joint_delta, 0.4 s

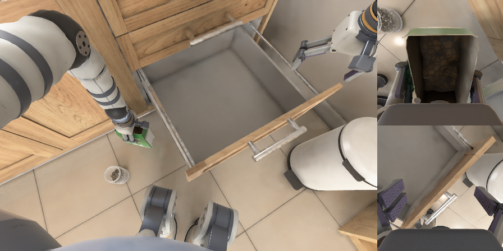R joints 162 5 3 84 -10 -35 10, 552 -235 557, 10 -1 -100, -8 -100 0, 120. L joints 108 13 2 75 12 3 71, 344 311 211, -1 5 -100, 99 11 -1, 66. Torso joints 202. Camera 174 16 926, 35 10 -93, 27 -96 0

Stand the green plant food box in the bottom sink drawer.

R500501500501500501500500 L532498495546492517490490
